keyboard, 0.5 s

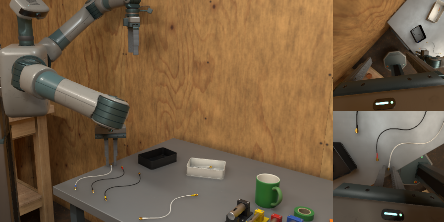R -232 609 1432, -1 100 0, -98 -1 -17, 21. L -163 162 1778, 0 100 0, 27 0 -96, 128. Camera 625, 0 25 97, 100 -1 0

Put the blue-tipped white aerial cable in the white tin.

R> w1 x18
